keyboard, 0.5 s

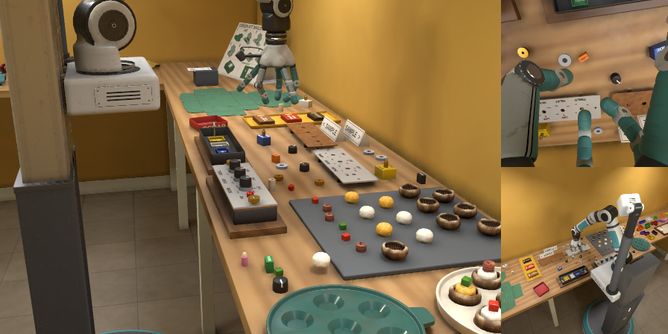R 68 336 1580, 0 100 0, 76 0 65, 46, tips 0 -35 146, 113 -37 129, 17 23 147, -17 23 147, -113 -37 129. Base. Camera 528, 0 32 95, 100 1 0

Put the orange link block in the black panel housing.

> d2 f31 s2 e4 x8 thumb 0 3 -1 index -1 0 0 middle -1 -2 -1 ring 1 -2 -1 little 1 0 0
